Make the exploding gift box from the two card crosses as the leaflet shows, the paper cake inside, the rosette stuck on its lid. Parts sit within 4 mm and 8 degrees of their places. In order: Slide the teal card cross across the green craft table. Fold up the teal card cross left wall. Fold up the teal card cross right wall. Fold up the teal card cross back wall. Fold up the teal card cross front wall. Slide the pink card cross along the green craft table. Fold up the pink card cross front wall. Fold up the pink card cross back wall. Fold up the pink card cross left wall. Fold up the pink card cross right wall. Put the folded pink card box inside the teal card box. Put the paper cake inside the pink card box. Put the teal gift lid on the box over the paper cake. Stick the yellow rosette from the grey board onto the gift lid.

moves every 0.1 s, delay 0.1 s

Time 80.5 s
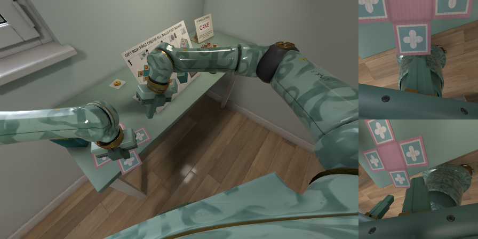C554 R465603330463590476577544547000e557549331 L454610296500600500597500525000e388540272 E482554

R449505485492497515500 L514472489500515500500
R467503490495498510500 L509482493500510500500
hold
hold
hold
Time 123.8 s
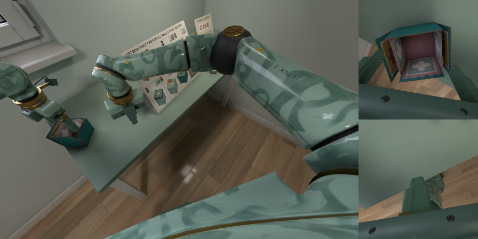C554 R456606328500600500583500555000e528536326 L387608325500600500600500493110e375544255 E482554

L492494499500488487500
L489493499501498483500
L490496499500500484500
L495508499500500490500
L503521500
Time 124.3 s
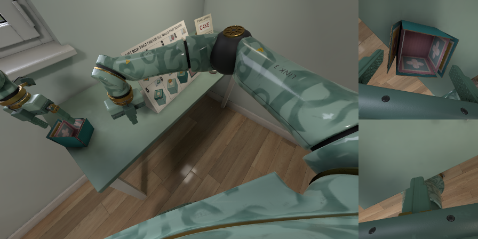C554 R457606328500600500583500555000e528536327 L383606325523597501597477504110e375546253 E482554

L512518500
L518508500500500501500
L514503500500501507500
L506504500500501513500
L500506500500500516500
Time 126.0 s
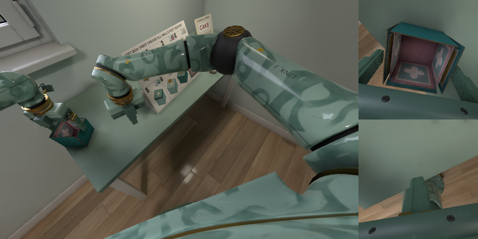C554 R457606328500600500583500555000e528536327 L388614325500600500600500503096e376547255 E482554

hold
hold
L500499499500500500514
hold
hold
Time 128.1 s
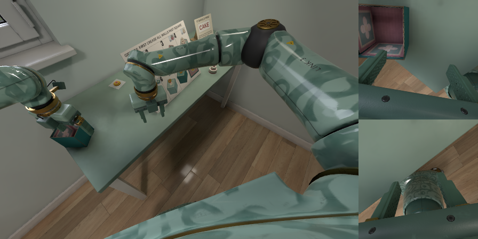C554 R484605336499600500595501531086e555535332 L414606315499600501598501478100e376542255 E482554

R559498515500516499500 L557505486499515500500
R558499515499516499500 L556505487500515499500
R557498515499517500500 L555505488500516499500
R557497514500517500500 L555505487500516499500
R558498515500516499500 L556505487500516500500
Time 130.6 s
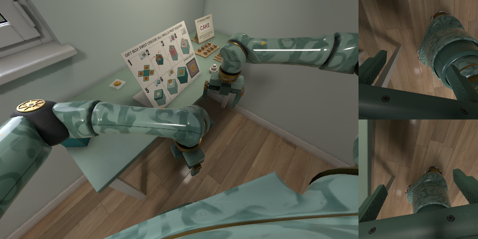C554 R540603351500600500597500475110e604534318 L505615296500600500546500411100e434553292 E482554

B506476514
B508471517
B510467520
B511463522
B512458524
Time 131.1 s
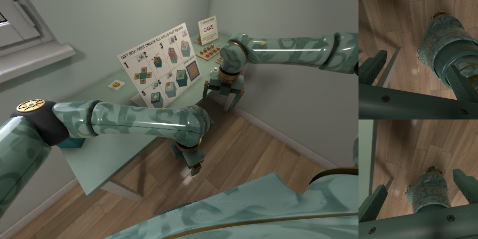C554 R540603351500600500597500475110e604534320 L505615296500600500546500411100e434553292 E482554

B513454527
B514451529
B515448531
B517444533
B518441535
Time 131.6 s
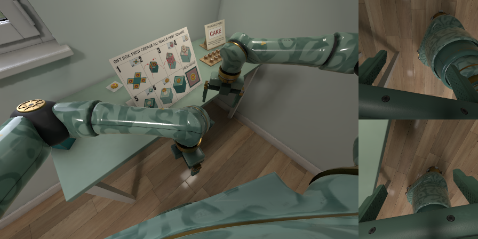C554 R541603351500600500597500475110e604534318 L505615296500600500546500411100e433553292 E482554

B518439536
B518436537
B519435538
B520433540
B521431541
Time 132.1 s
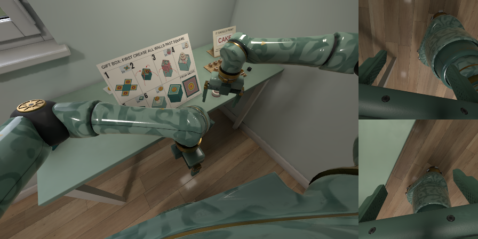C554 R541603351500600500597500475110e603534318 L505615296500600500546500411100e433553292 E482554

B521430541
B521431541
B522430542
B522430541
B521430541
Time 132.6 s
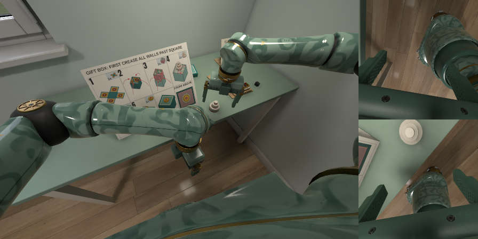C554 R541603351500600500597500475110e604534318 L505615296500600500546500411100e433553292 E482554

B520432540
B520433540
B520434539
B519436537
B519438536
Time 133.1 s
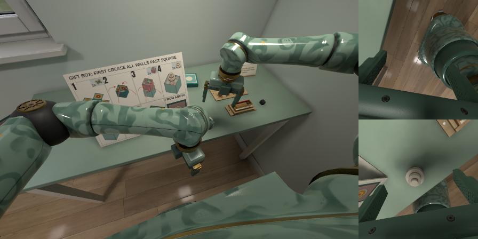C554 R540603351500600500597500475110e605534321 L505615296500600500546500411100e435553292 E482554

B518441535
B517444533
B516446532
B514450530
B513453528
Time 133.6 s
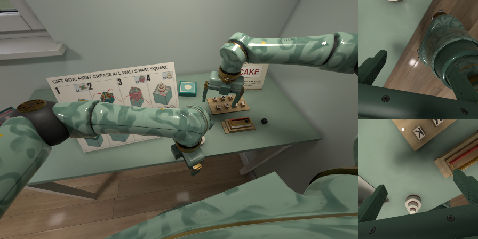C554 R540603351500600500597500475110e604534320 L504615296500600500546500411100e434553292 E482554

B512457525
B511462522
B510466520
B508471517
B507475514
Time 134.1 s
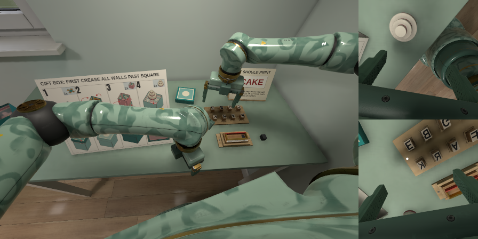C554 R540603351500600500597500475110e604534318 L504615296500600500546500411100e434553292 E482554

B506480512
B504485509
B503490506
B501494503
hold
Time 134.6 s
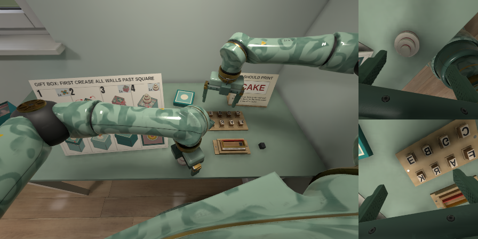C554 R540603351500600500597500475110e603534317 L504615296500600500546500411100e433553291 E482554

hold
hold
hold
hold
R497501501 L500501501500500500460
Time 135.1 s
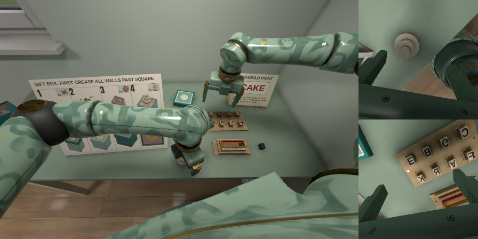C554 R540603351500600500597500475110e603534317 L505615296500600500546500411100e433553291 E482554

R482508511 L496506511500500500460
R465516523500499500500 L493511520500500500460
R455521529 L494515517501500500485
R454521529500498500500 L498516507
R455520528 L500511500
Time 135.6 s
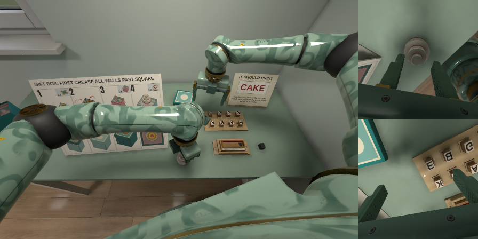C554 R524612361500600499597500477110e585538327 L503621302500600500546500411045e433558290 E482554

R455520528501499500500 L500506498500500500500
R454521529502499500500
R457519527
R472512517501499501500
hold
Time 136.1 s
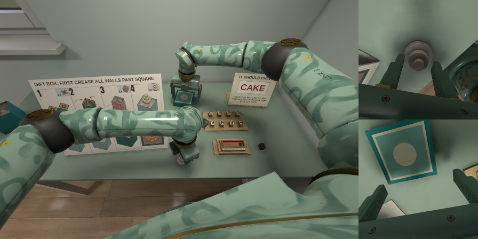C554 R504621374501600499598499478110e557546331 L503623302500600500546500411045e433559290 E482554

hold
L501500500500500500469
L500500500
hold
hold
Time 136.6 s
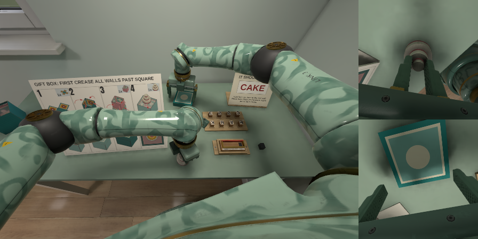C554 R503622375500600500598500479110e557546332 L503623302500600500546500411017e432559290 E482554

hold
hold
R505507507 L500495500
R509514513 L500490500
R508519511 L500481500
R503518504 L500474499
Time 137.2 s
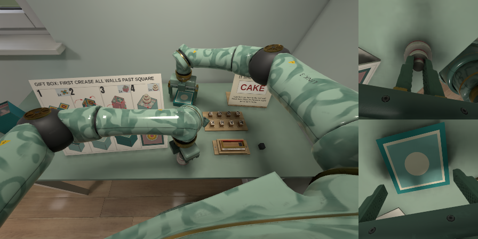C554 R505625378500600499598500479110e555549331 L503620302500600500546500411017e432556291 E482554

R500515500 L500466499
R500511500 L500464499e498476505
R500507500 L500476499
R500503500
hold
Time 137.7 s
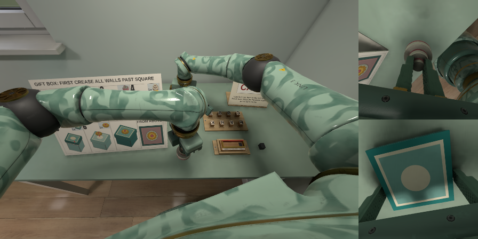C554 R505632379500600500598500479110e553553330 L503605302500600500546500411017e431547293 E482554

R500500499
R500500499501500500486
hold
hold
hold
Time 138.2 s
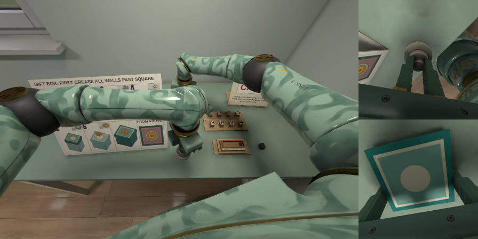C554 R505632379500600500598500479098e554553330 L503606302500600500546500411017e432547293 E482554

hold
R500499500500500500497
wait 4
R500499499
hold
hold
R500495499 L491494498500494500500
R500489499 L481490497500487500500
R500480500 L477488496500485500500
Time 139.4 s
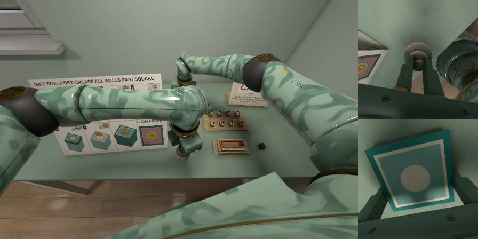C554 R505630378500600500598500479098e554551330 L499604301500600500554500416017e428544292 E482554

R501474497 L477488495500485500500
R505472482 L478488496500485500500
R509473467 L478488496500485501500
R510474458499500500500 L478488495499485501500
R510474457 L479489495499486500500e480490493
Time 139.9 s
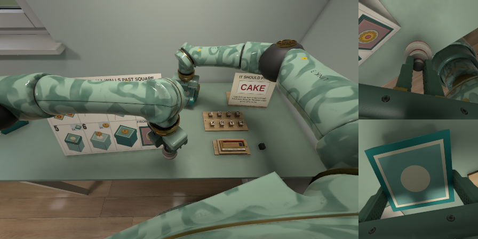C554 R508618370500600501598500479098e568542331 L488598299500600501573500431017e416536290 E482554

R510474457 L486493497500491500500
R510474457
R511475457
R511475457
R510474457
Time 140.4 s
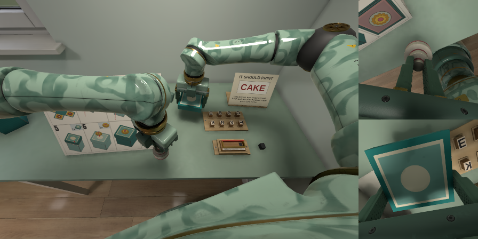C554 R513605348500600501598501479098e583534328 L484596299500600501580500439017e413534288 E482554

R510474457
R510474457
R510474457
R510474458
R510474458499500499500
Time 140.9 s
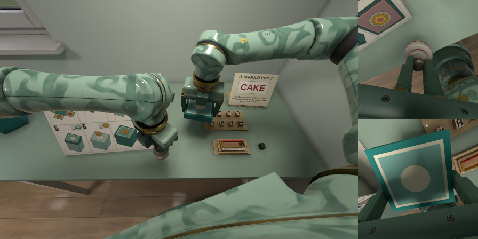C554 R519590324499600501598501479098e591527324 L484596299500600500580500439017e413534288 E482554

R510474457
R509476460
R506485474
hold
hold
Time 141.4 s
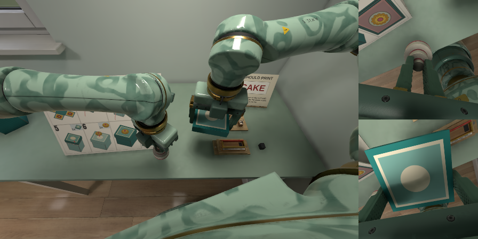C554 R522580309500600501598500479098e593523323 L484596299500600501580500439017e413534289 E482554

hold
hold
B501503500
B502508499
B503515498
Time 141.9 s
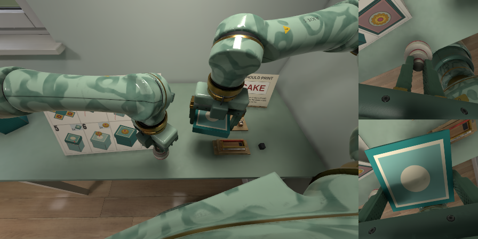C554 R522581309500600500598500479098e592523323 L484596299500600500579500439017e412534289 E482554

B504521497
R499499499 B505527496
B506533495
B508538495
B509544494
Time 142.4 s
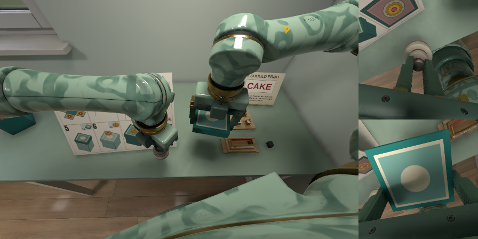C554 R522581309500600500598500479098e591523322 L484596299500600500580500439017e410534288 E482554

B510549493
B511553492
B511557492
B512562492
B513565491
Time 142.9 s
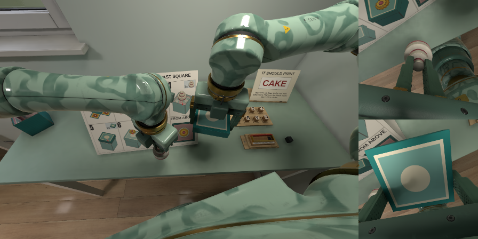C554 R522581309500600500598500479098e593523323 L484596299500600500580500439017e412534288 E482554

B514568490
B514571490
B515572490
R500499499500499500500 B515573490
B515574490
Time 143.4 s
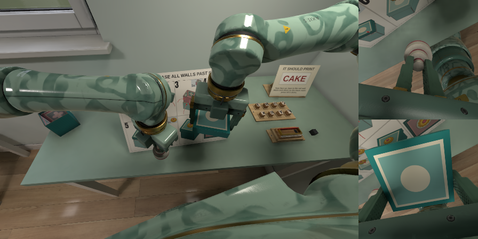C554 R522580309500600500598500479098e590523322 L484596299500600501580500439017e409534288 E482554

B515575489
B515575489
B515573490
B515573490
B514570490
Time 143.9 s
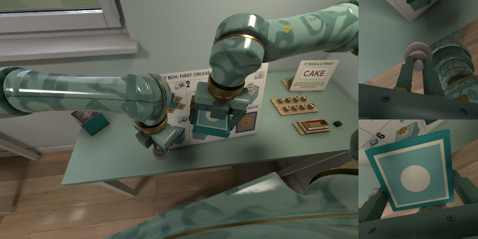C554 R523580309500600500598500480098e593523323 L484596299500600500579500439017e413534289 E482554

B514568491
R500500499 B513565491
B512562491
B512557492
B511554493
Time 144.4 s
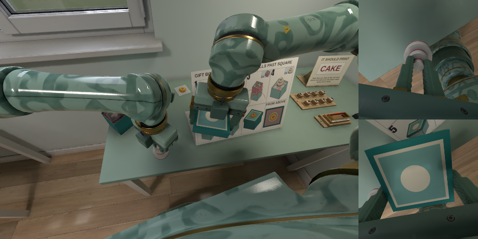C554 R522581309500600500598500480098e591523322 L484596299500600500579500439017e410534289 E482554

B510549493
B509544494
B508538495
B506533495
B505527496
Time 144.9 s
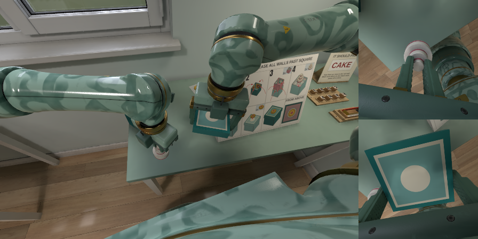C554 R522581309500600500598500480098e594523323 L484596299500600500579500439017e413534288 E482554

B504522497
B503515498
B502509499
hold
hold
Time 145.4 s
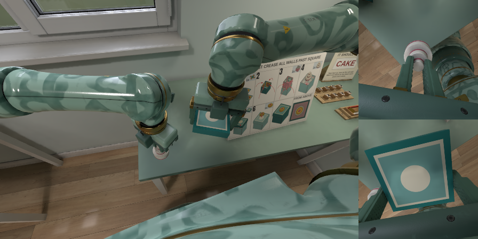C554 R522581309500600500598500480098e593523323 L484596299500600500579500439017e413534288 E482554

hold
hold
hold
L492488515
L485479532500499500500
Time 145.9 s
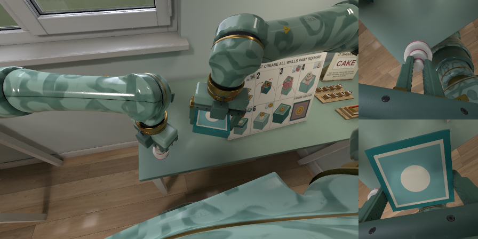C554 R522581309500600500598500480098e593523323 L483594301500600501579500439017e412533288 E482554

L480483542
L478493545500499500500
L478498546500499500500e497509499
L477499547
L477501547501499500500
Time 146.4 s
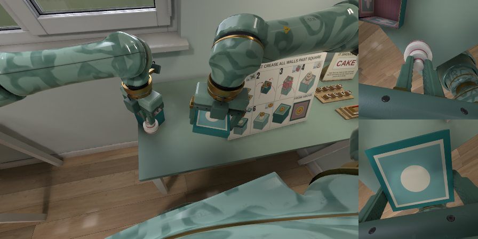C554 R522580309500600500598500480098e593523323 L471589324500600499581499441017e410534287 E482554

L478503546501498500500
L479512543
L482520537
L489516522
L496507508
